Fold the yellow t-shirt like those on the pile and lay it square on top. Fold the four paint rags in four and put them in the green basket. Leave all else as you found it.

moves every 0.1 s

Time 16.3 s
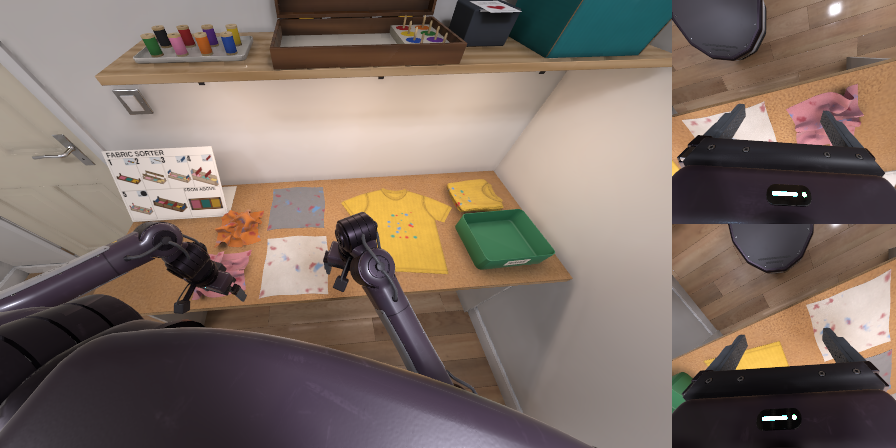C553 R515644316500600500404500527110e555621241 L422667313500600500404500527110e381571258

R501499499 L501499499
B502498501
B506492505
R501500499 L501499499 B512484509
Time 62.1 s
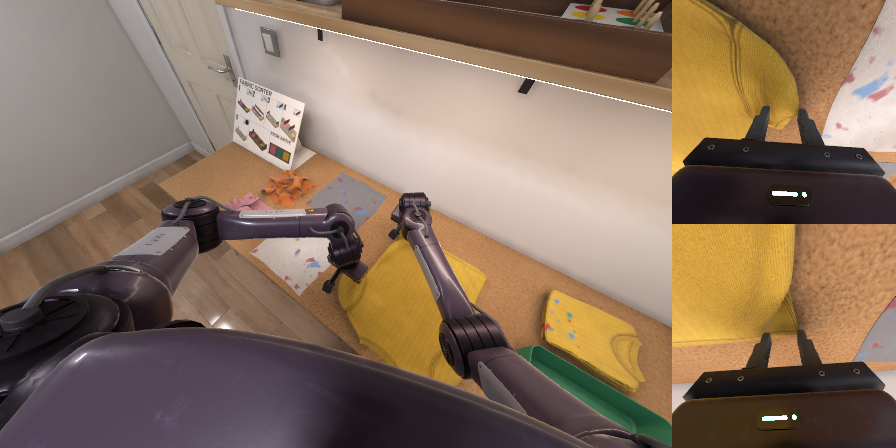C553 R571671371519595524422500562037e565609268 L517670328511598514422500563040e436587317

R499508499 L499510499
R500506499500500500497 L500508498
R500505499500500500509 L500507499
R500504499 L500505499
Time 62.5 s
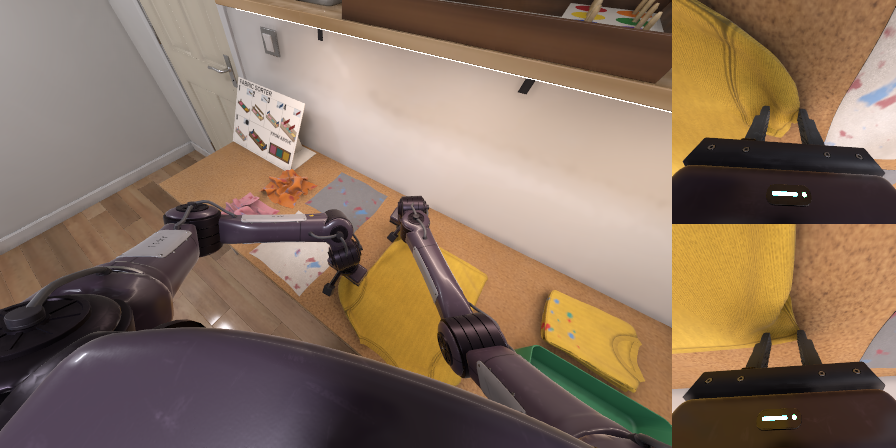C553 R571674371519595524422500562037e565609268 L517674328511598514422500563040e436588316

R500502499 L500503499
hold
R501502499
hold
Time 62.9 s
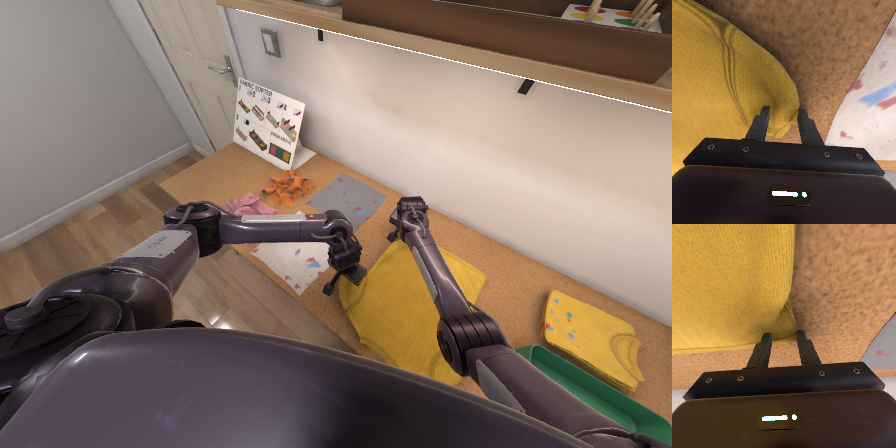C553 R571674372520595524422500562036e565609269 L517674328511598513422500563040e437588316

R501502498
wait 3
R501502498500500500490 L500503499500500500490
hold
hold
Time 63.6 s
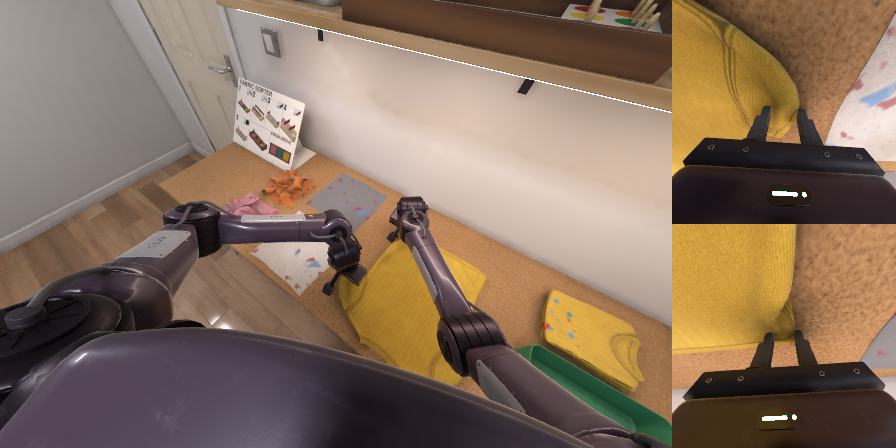C553 R571674372520595524422500562026e565609269 L517674328512598513422501563031e436588316

hold
hold
hold
R500502499500500501492 L498502500501499501490
hold
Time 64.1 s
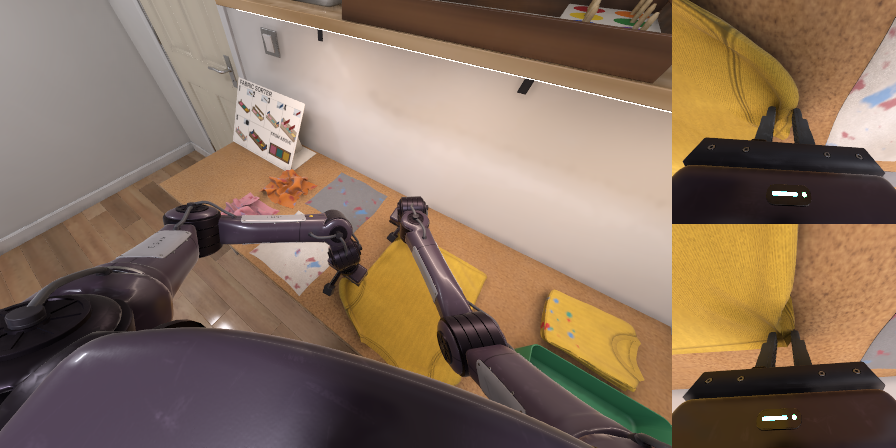C553 R571674372519595524422500562019e564609269 L517674328512598513422501562020e436588316

R500502498500500500497
L498503500500500501497
R500502499500500500494 L498503500500500501490
hold
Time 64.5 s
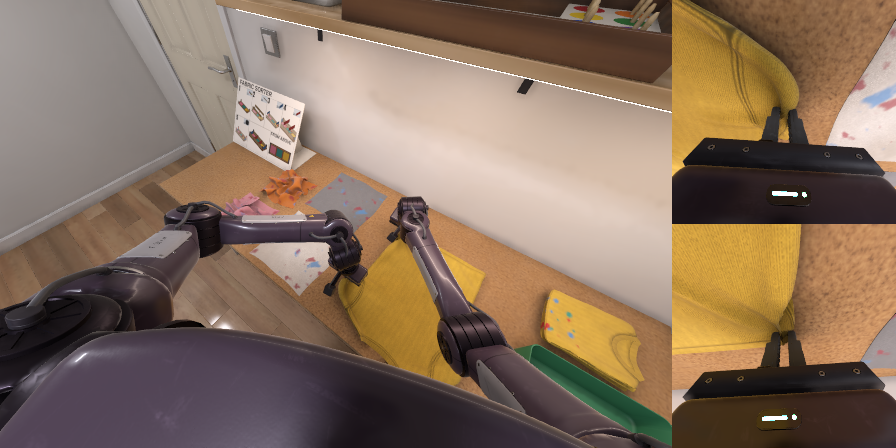C553 R571674372519595524422500562010e564609269 L517674328511598513422501562011e436588316

R500502498500500500497 L497502501501500501497
hold
R500502498500501500495
hold
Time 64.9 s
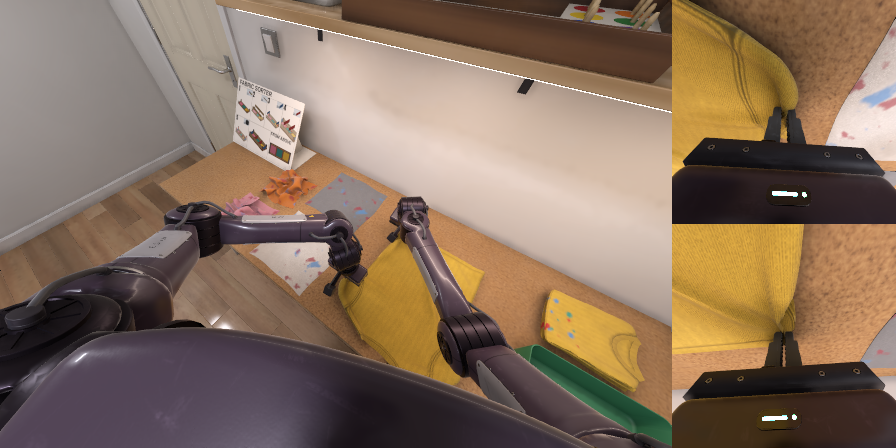C553 R571674372520595525422500563003e564609269 L517674328511598513422500562008e436588316

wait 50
R500501499
R499499499 L497500501
R498497500 L496498502
R497495501 L496495502500500500495
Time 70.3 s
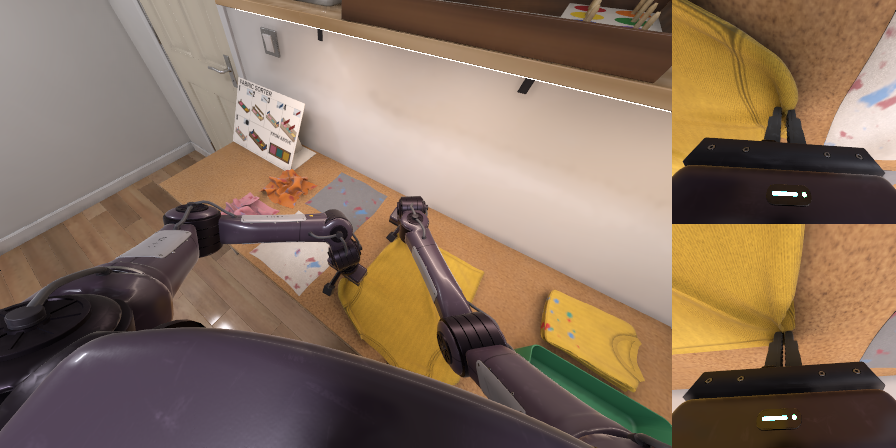C553 R571674372520595524422500563003e564609269 L516674328511598513422500562007e436588316

R496492503 L496492502
R495491503 L496491502
R494493504502499501500 L495493503
R493494506504499502500 L493494504
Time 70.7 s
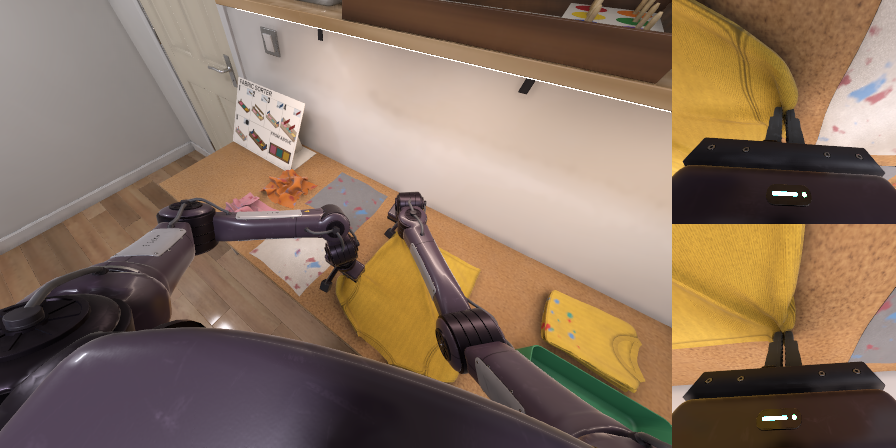C553 R568671373519595525422499562003e564608270 L515671330511598513422500562004e434587316

R491495507504499502500 L492494505
R490495507504499502500 L491495505
R490496507504500502500 L490496506
R491497507503500502500 L491497506
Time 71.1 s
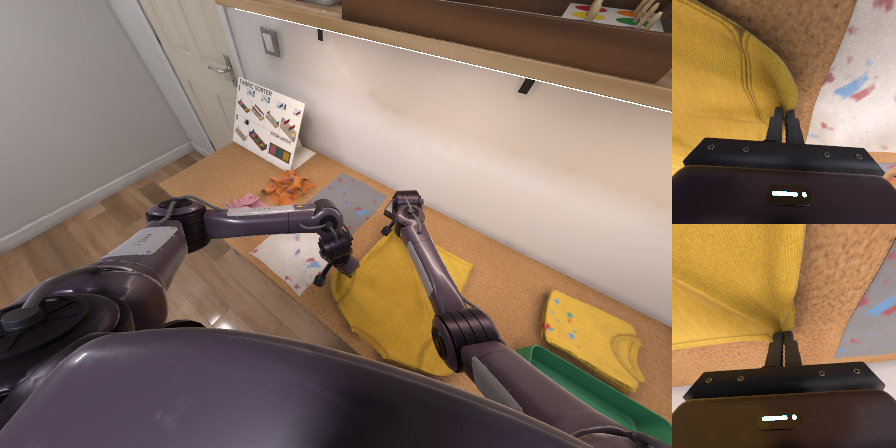C553 R564669377516594531421493561003e562608270 L511669332511598513422500562004e430585316

R492498506503500501500 L493498505
R494499504503499501500 L495499503
R496499502 L497499502
R498499501 L498499501
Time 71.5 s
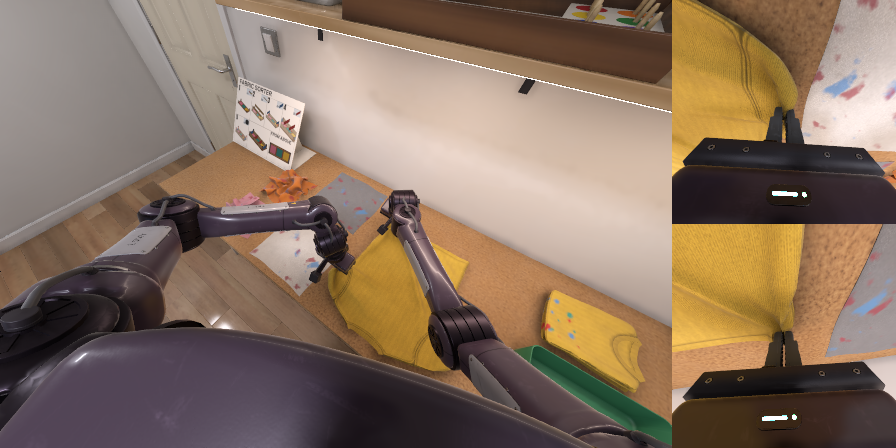C553 R561669380515593534421490560003e560607271 L508668334511598513422500562004e428584316

hold
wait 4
R501499498
L501499498
R501499498
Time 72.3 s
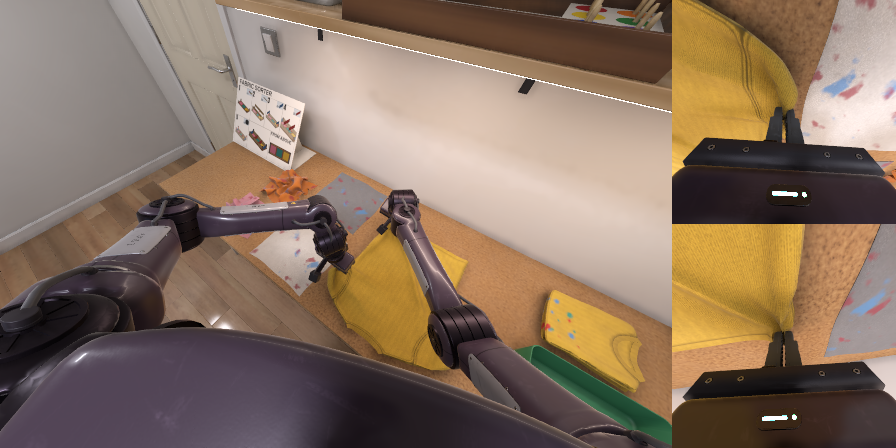C553 R561669380515593534421490560003e560607271 L508668334511598513422500562004e428584316

hold
hold
L501498499
R501498499501500501500 L501496498
R501497498 L503493497
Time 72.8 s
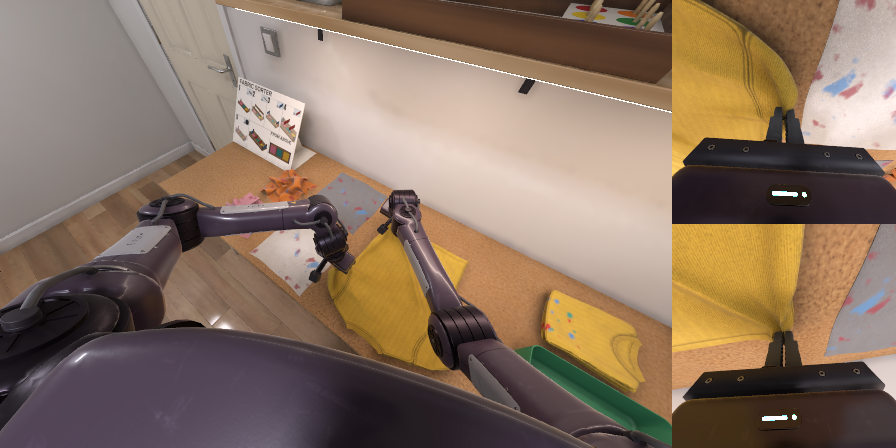C553 R562669380514593535421489560003e560607271 L508667334511598513422500563004e428584316

R501497497501500501500 L504491496
R502497497501500501500 L506489494
R503497497501500502500 L508487493e509495506
R503496497502500502500 L510486492e511490509
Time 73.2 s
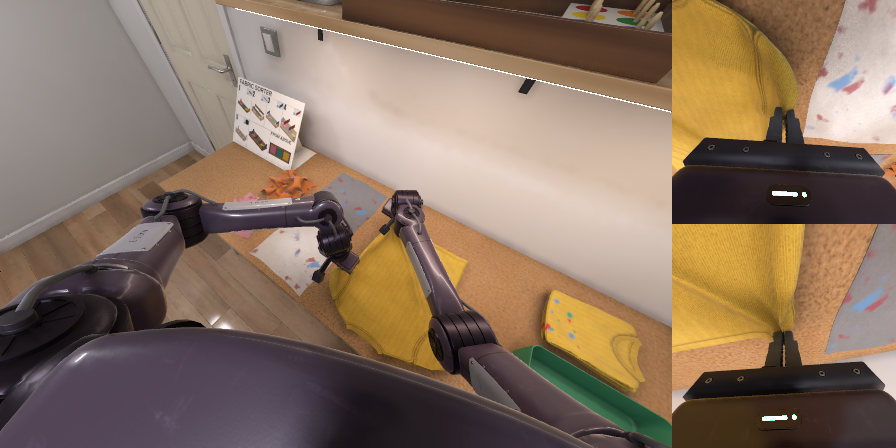C553 R562668379512593536421487560003e561608269 L511662332511598514422500562004e430582317

R503496497502499502500 L511486491e513487511
R504496496502499502500 L512487489e514487511
R504498495501500503500 L513488489e516487510
R504498495501500503500 L514489489e517485510
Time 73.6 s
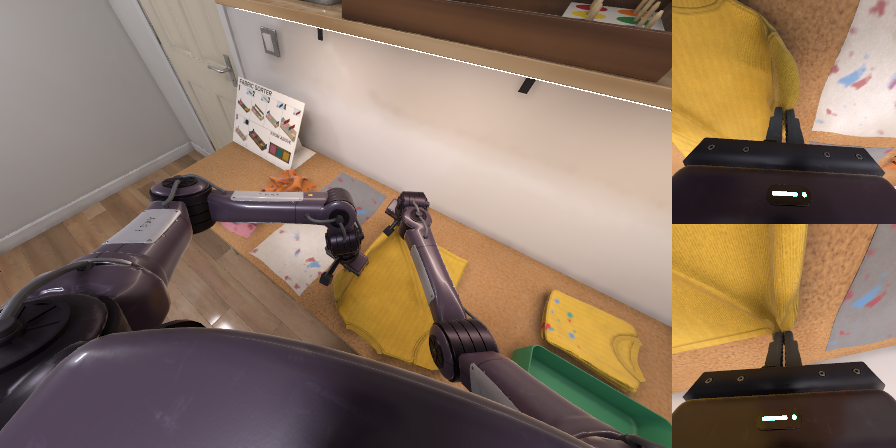C553 R564667378509592538421483559003e561610266 L516657328511598514422500562004e436577322

R504497495502499503500 L514490488e518485509
R506498494502499503500 L515491487e519487508
R507497495502499503500 L516492488e520486508
R506499494502499503500 L516495488e521486507
